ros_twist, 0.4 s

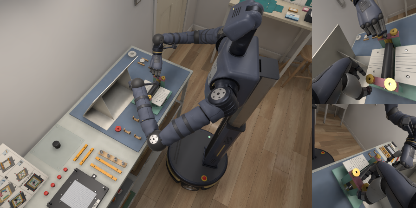R 426 -137 148, 1 0 -100, -18 98 -1, 20, tips 14 22 125, 15 69 125, 6 43 74, -10 40 66, -22 39 60. L 504 38 148, 0 0 -100, -43 90 0, 20, tips 15 -22 125, 15 -70 126, 7 -43 74, -10 -40 66, -21 -39 59. Base. Camera 234 812 1194, 12 -56 -82, -97 -25 4

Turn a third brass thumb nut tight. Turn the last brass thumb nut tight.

right_twist: {linear: {x: 0.081, y: 0.013, z: 0.000}, angular: {x: 0.00, y: 0.00, z: 0.00}}
right_gripper: {position: 0.017}
right_thumb: {thumb_x: 0.000, thumb_y: 0.000, thumb_z: 0.000}
right_index: {index_x: 0.000, index_y: 0.000, index_z: 0.000}
right_middle: {middle_x: 0.000, middle_y: 0.000, middle_z: 0.000}
right_ring: {ring_x: 0.000, ring_y: 0.000, ring_z: 0.000}
right_little: {little_x: 0.000, little_y: 0.000, little_z: 0.000}
left_twist: {linear: {x: -0.075, y: -0.034, z: 0.000}, angular: {x: 0.00, y: 0.00, z: 0.00}}
left_gripper: {position: 0.017}
left_thumb: {thumb_x: 0.000, thumb_y: 0.000, thumb_z: 0.000}
left_index: {index_x: 0.000, index_y: 0.000, index_z: 0.000}
left_middle: {middle_x: 0.000, middle_y: 0.000, middle_z: 0.000}
left_ring: {ring_x: 0.000, ring_y: 0.000, ring_z: 0.000}
left_little: {little_x: 0.000, little_y: 0.000, little_z: 0.000}
cmd_vel: {linear: {x: 0.000, y: 0.000}, angular: {z: 0.000}}
